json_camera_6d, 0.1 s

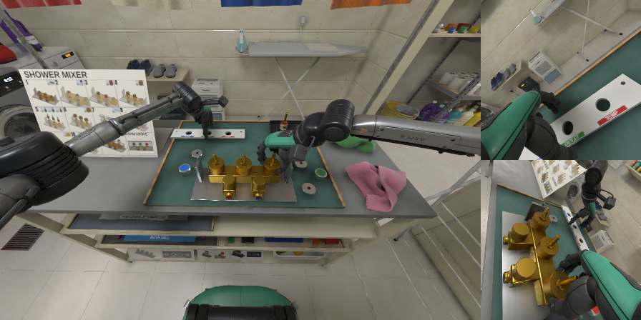R 97 14 487, 1 68 73, -73 -50 47, 45, tips 15 18 124, 24 78 125, 6 79 126, -10 40 66, -21 39 60. L -136 -128 672, 0 68 74, -2 74 -68, 70, tips 15 -4 125, 24 -89 125, 6 -89 126, -10 -40 66, -21 -39 60. Base. Head 1 39. Camera 450, 0 -68 -74
{"right": {"position": [0.097, 0.014, 0.487], "rotation": [-0.681, 0.541, -0.494, -0.733, -0.495, 0.467], "gripper": 0.045, "thumb": [0.015, 0.018, 0.124], "index": [0.024, 0.078, 0.125], "middle": [0.006, 0.079, 0.126], "ring": [-0.010, 0.040, 0.066], "little": [-0.021, 0.039, 0.060]}, "left": {"position": [-0.136, -0.128, 0.672], "rotation": [1.000, 0.013, -0.012, -0.017, 0.735, -0.677], "gripper": 0.070, "thumb": [0.015, -0.004, 0.125], "index": [0.024, -0.089, 0.125], "middle": [0.006, -0.089, 0.126], "ring": [-0.010, -0.040, 0.066], "little": [-0.021, -0.039, 0.060]}, "base": [0.000, 0.000, 0.000], "head": [0.010, 0.674]}

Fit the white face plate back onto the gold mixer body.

{"right": {"position": [0.097, 0.014, 0.487], "rotation": [-0.721, 0.511, -0.468, -0.693, -0.525, 0.494], "gripper": 0.042, "thumb": [0.015, 0.023, 0.123], "index": [0.023, 0.075, 0.125], "middle": [0.006, 0.075, 0.124], "ring": [-0.010, 0.040, 0.066], "little": [-0.021, 0.039, 0.060]}, "left": {"position": [-0.136, -0.117, 0.683], "rotation": [1.000, 0.007, -0.007, -0.009, 0.736, -0.677], "gripper": 0.062, "thumb": [0.015, -0.007, 0.125], "index": [0.024, -0.084, 0.125], "middle": [0.006, -0.084, 0.126], "ring": [-0.010, -0.040, 0.066], "little": [-0.021, -0.039, 0.059]}, "base": [0.000, 0.000, 0.000], "head": [0.011, 0.674]}
